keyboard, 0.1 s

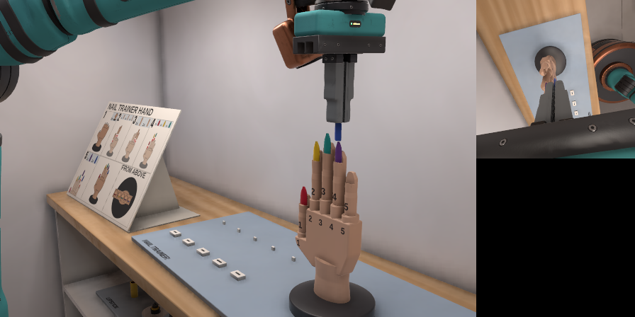R 125 61 598, 0 100 0, -85 0 -53, 2. Camera 363, 0 19 98, 100 2 0

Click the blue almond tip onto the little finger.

> d3 f8 w2 x2
